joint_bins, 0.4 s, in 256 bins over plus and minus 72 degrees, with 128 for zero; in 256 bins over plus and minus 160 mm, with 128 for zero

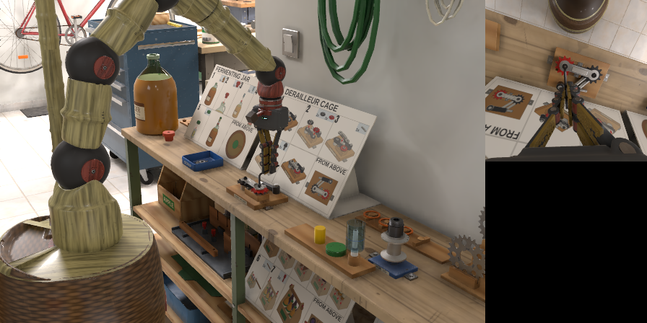R joints -28 13 25 92 0 49 -12, 532 270 96, 0 0 -100, -64 77 0, 3. Torso joints 62. Base. Camera 155 -1301 708, 17 92 -35, 98 -19 -1

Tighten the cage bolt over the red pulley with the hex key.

134 126 129 130 127 127 196 0 128 128 128 128
